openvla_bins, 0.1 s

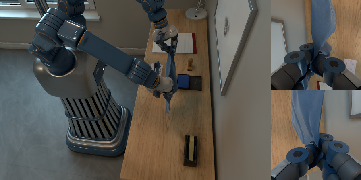R 131 2 883, 56 29 78, 83 -9 -56, 0, tips 0 -3 115, 17 9 120, -19 8 119. L 157 -179 964, 40 78 48, -88 17 45, 0, tips 0 4 116, 17 -8 120, -17 -9 120. Camera 1811, -9 -62 -78

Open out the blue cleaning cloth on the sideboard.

135 127 125 115 132 128 0 128 128 128 128 128 128 128 128 128 136 130 133 128 133 125 0 128 128 128 128 128 128 128 128 128
